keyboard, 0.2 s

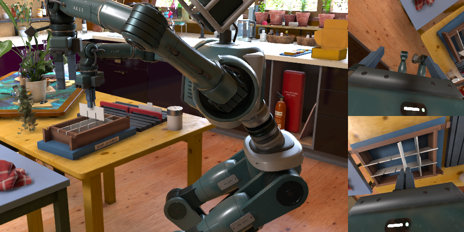R -320 418 1524, 0 100 0, 58 0 81, 2. L -294 234 1104, 0 100 0, 0 0 100, 110. Base. Camera 564, 0 29 96, 100 0 0

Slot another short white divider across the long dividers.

R> f7 x2
